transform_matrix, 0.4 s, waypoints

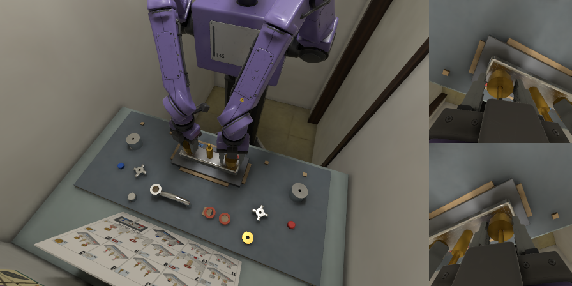R 446 -57 91, 0 1 -100, -23 -97 -1, 43. L 441 103 91, 0 0 -100, 28 -96 0, 52. Base. Camera 798 199 744, -50 -22 -83, -38 92 -2
right matrix: 0.972 -0.235 0.001 0.446 -0.235 -0.972 0.005 -0.057 0.000 -0.005 -1.000 0.091; gripper: 0.043
left matrix: 0.959 0.283 0.003 0.441 0.283 -0.959 0.001 0.103 0.003 0.000 -1.000 0.091; gripper: 0.052
base: 0.000 0.000 0.000

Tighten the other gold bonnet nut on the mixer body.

right matrix: 0.994 -0.113 0.000 0.445 -0.113 -0.994 0.006 -0.057 0.000 -0.006 -1.000 0.092; gripper: 0.058
left matrix: 0.987 0.162 0.003 0.441 0.162 -0.987 0.001 0.103 0.003 0.000 -1.000 0.091; gripper: 0.036
